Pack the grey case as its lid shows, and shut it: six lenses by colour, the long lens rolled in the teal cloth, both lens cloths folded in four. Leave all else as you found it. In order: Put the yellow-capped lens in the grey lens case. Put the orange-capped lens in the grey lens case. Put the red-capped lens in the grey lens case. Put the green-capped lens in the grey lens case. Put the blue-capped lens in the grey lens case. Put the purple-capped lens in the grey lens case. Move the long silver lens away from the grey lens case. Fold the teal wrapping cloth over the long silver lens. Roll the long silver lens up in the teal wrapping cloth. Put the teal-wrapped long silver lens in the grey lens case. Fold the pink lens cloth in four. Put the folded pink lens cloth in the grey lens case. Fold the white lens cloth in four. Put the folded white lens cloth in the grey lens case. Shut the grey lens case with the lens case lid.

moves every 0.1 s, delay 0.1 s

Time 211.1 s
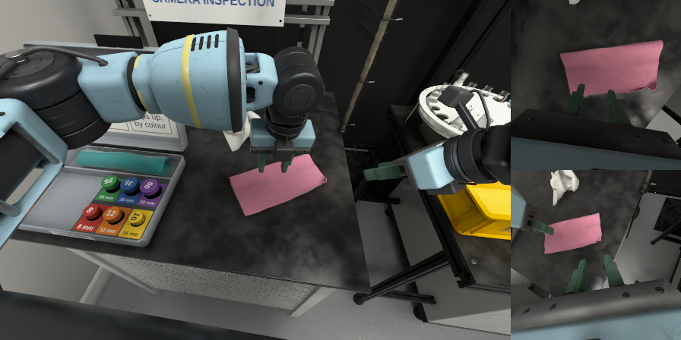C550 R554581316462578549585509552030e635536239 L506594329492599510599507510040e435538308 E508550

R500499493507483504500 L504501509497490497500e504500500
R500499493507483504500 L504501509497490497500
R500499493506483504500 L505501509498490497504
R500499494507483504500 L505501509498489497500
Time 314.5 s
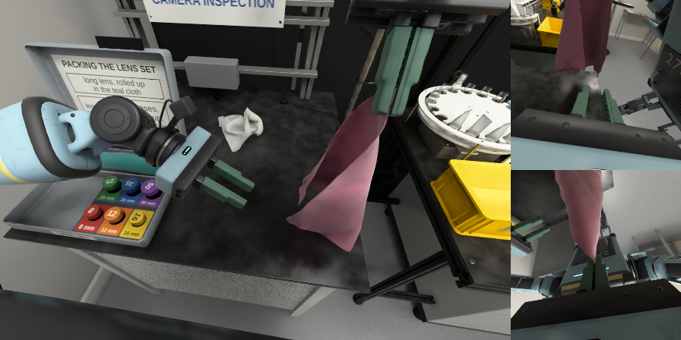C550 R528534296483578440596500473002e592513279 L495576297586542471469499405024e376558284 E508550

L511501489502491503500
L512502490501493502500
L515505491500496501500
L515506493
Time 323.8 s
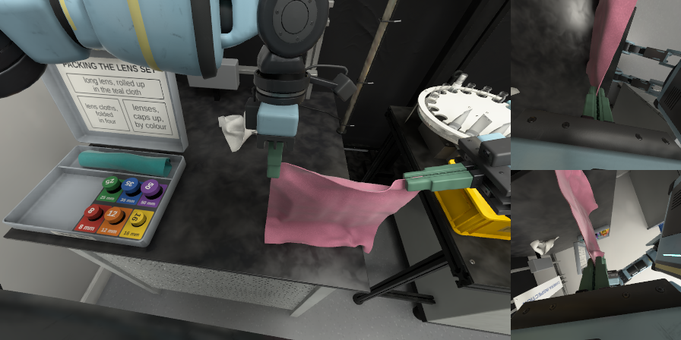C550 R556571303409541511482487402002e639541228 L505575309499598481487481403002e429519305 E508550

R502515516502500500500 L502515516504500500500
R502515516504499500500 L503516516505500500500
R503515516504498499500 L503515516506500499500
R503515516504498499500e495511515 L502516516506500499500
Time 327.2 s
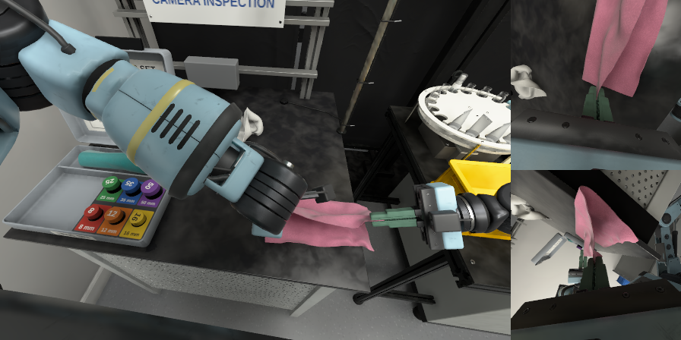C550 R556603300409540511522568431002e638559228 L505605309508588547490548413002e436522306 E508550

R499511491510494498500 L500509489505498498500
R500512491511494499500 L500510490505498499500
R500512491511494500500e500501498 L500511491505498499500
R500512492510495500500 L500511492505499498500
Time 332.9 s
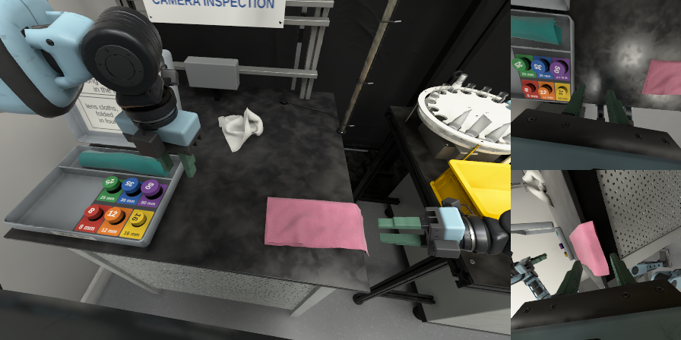C550 R567616302415546523544589485055e639561222 L459580316499600502598501479038e386521290 E508550

R499500502501501499500 L494498503498494500500
hold
R500500500501500500500 L500500501
hold
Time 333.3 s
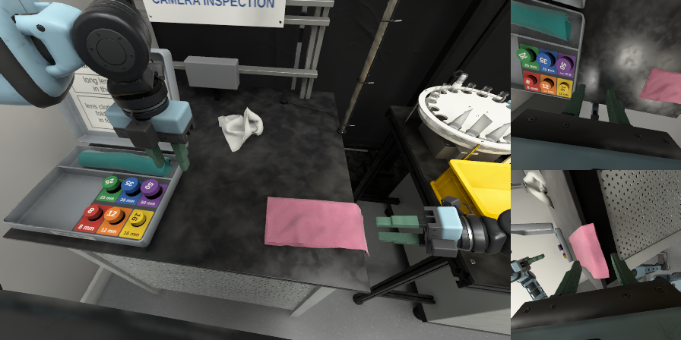C550 R566616303415547525545588486055e639561222 L457580317500600500599500487038e385521290 E508550

hold
hold
R498500500
R495501501500500500503
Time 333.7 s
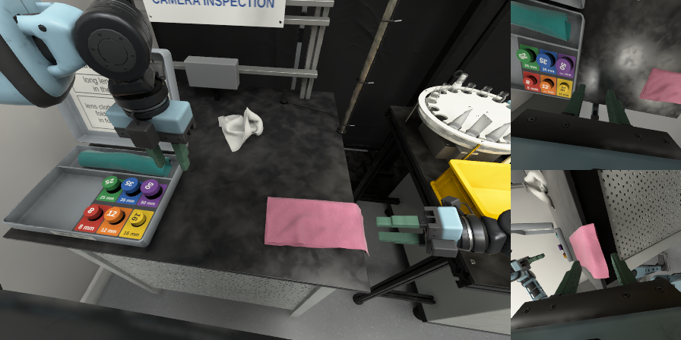C550 R566616303415547525545588487055e639561222 L457580318499600500599501487038e385522290 E508550

R491502504
R489503505e498501510
R487504505499500500500e497502511
R486504505
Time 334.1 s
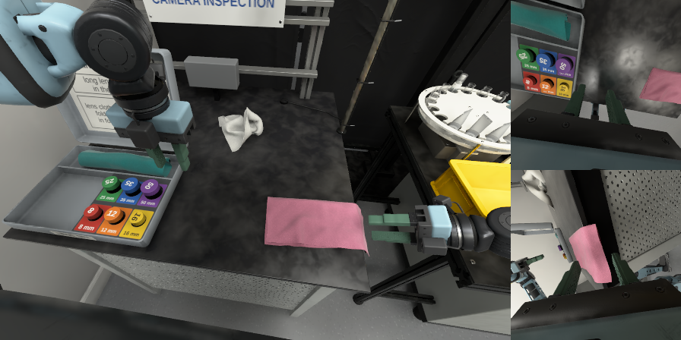C550 R562618305415547525545588487058e638562226 L457580318499600500599501487038e385522290 E508550

R486506505
R487507504
R488507504
R490506503
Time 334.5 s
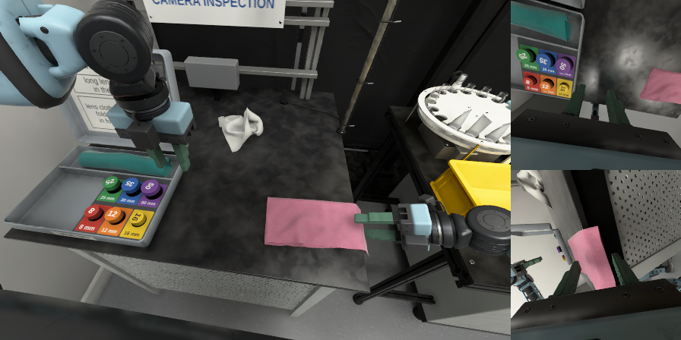C550 R556621307415547524545588486058e636565230 L457580318499600500599501487038e385522290 E508550

R493504502
R496502501
hold
hold
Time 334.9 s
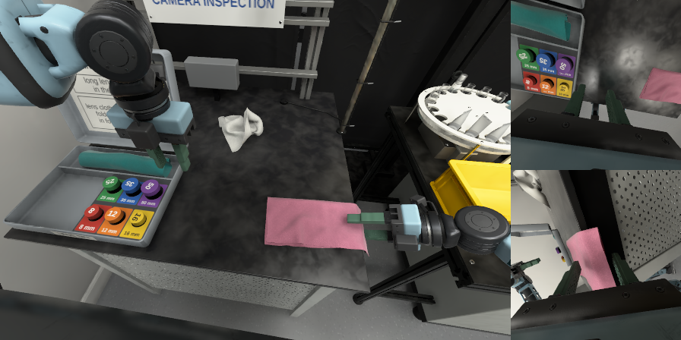C550 R554622307415547525545588486058e635567231 L457580318499600500599501487038e385522290 E508550

hold
R500499501
R501498501501500500497
hold
R501498500500500500497
R502498499
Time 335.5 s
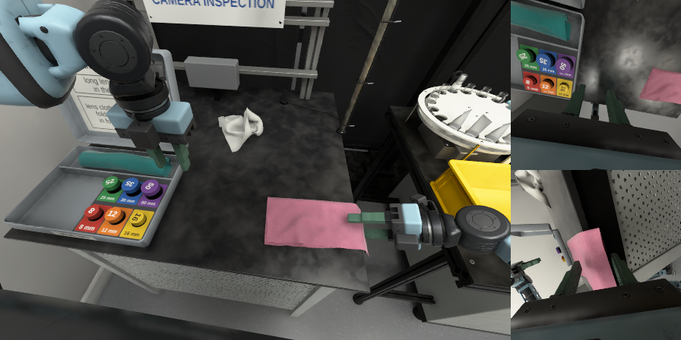C550 R554621307415547525545588487052e635566231 L457580318499600500599501487038e385522290 E508550

R504498499500500500495
R504498498
R504498498500500500495
R504498498
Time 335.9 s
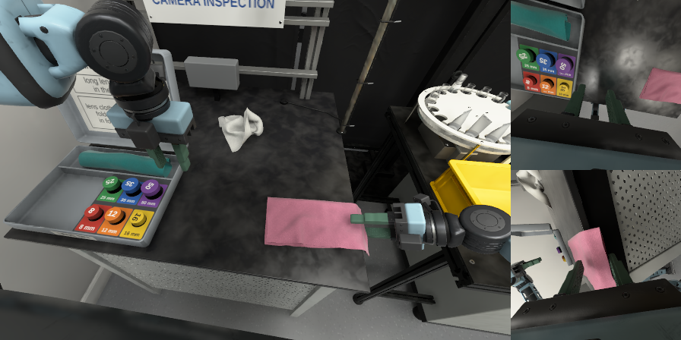C550 R555620307415547525545588487042e636565230 L457580318499600500599501487038e385522290 E508550

R504498499500500500494
R504498499
R503499500500500500495
R502499500
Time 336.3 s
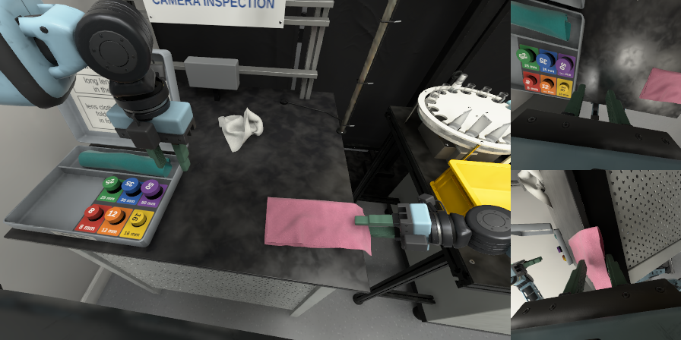C550 R557620306415547525545588487031e636565229 L457580318499600500599501487038e385522290 E508550

R502498499500500500494
R502498499
R502498499
hold
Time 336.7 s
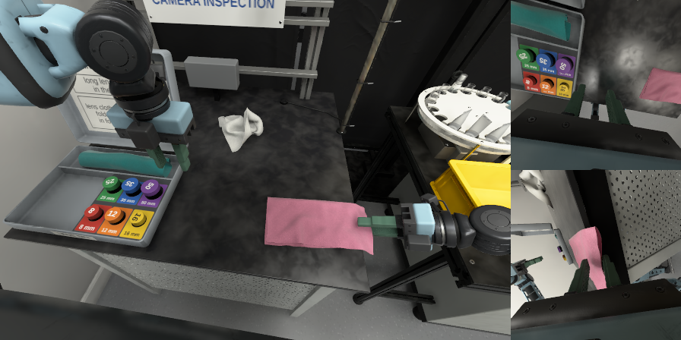C550 R558619306415547525545588487025e637564228 L457580318499600500599501487038e385522290 E508550

hold
R500500500500500500495
hold
R500499500500500500494
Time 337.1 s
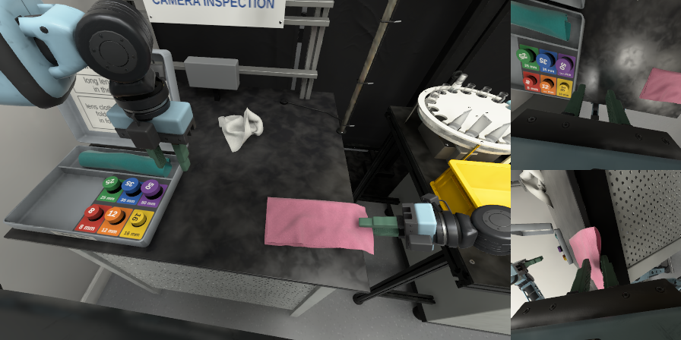C550 R558619306415547525545588487020e637564228 L457580318499600500599501487038e385522290 E508550

hold
hold
R501499500500500500495
hold
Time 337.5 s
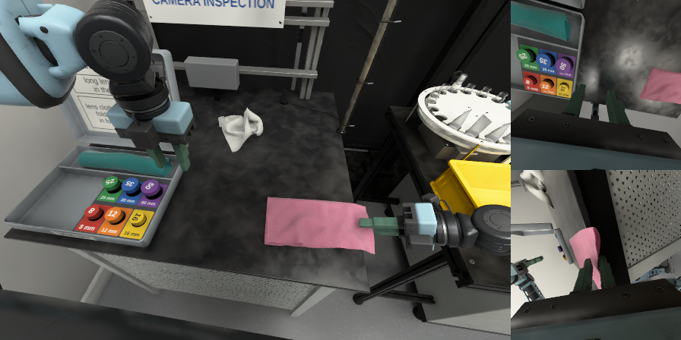C550 R558618306415547525545588487008e637564228 L457580318499600500599501487038e385522290 E508550

hold
hold
R500500500500500500495
hold
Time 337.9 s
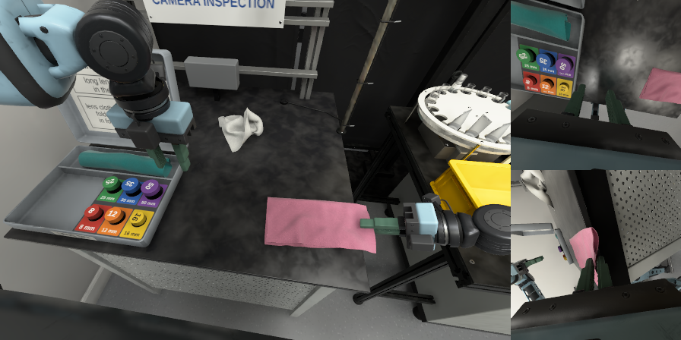C550 R558618306415547525545588487003e637564228 L457580318499600500599501487038e385522290 E508550

hold
hold
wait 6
R499497500500500498500 L497499500
R497493500500500495500 L493499499
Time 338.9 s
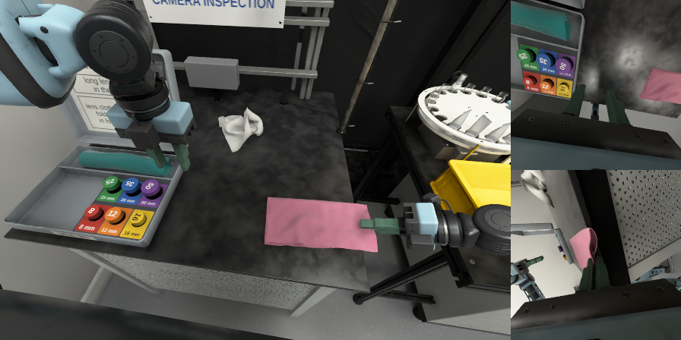C550 R558618306416548525546588487003e637563228 L457580318499600500599501487038e385522290 E508550

R494487500499500492500 L489498499500499499500
R492483500498500490500 L486498499
R491483500499500488500 L487498499
R491486500499500487500 L490498499
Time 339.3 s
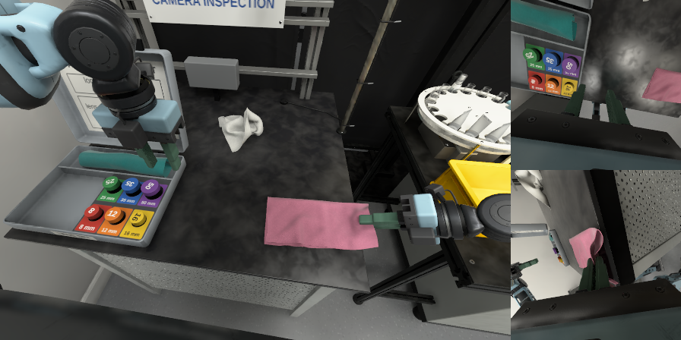C550 R555611306423559524558580486003e638558230 L452579317500600500599500488038e380523286 E508550

R491487501498500486500e499485514 L493498500
R490487501498500486500e498484517 L494499500
R489487501499500486500e496487519 L493499500
R488487500499500486500 L493499499
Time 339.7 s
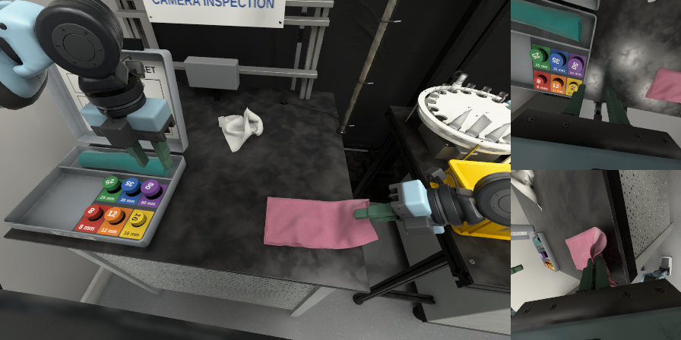C550 R551605306437574524573567485003e636552236 L449578317500600500599500487038e378523284 E508550

R488488501498500486500 L493499499
R488490501498500486500 L494499500
R489493501499500486500 L495499500
R489494501499500486500 L496499500
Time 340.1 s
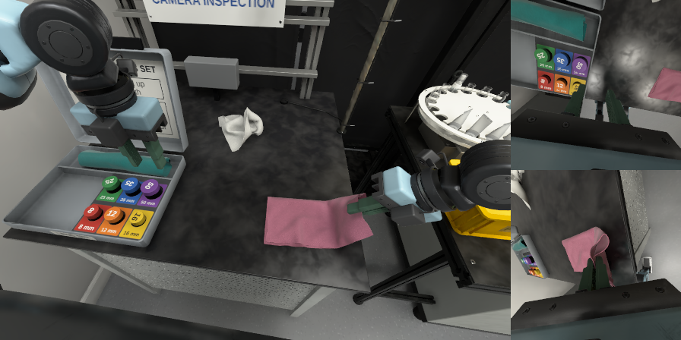C550 R546600307454586522585550484003e632548247 L446578317500600500599500487038e376524283 E508550

R489494501499500486500 L496499500
R489494501499500486500 L496499500
R489495501499500486500 L496499500
R489495501499500486500 L496499499
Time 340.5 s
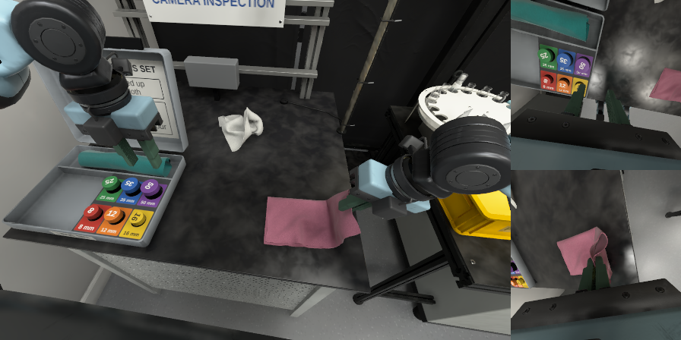C550 R541598307472594521593532483003e624543260 L444577317500600500599500488038e375524282 E508550

R489496501499500486500 L496499499
R488497501498500486500 L495499500
R488498501498500486500e470485528 L495499500
R489498501499500486500e469484526 L495499500e496498496
